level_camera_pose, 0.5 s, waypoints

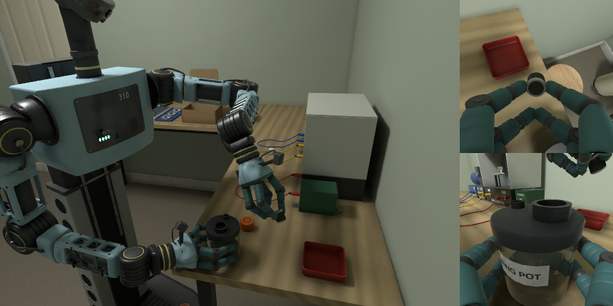R -41 524 577, 88 14 46, 46 -1 -89, 75, tips 19 -45 131, 19 47 131, -19 47 131, -19 -45 132. L 81 416 552, 35 83 -44, -62 -14 -77, 18, tips 18 17 131, 19 -18 131, -19 -7 128, -19 5 127. Base. Camera 1364, -2 42 91, 100 4 0
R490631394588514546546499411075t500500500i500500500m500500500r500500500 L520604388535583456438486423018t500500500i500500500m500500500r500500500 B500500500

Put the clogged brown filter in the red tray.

R490631394588513546546500411061t500543490i501438477m501438477r501558478 L550619384536586464430499428003t500489496i500518493m500507497r500494497
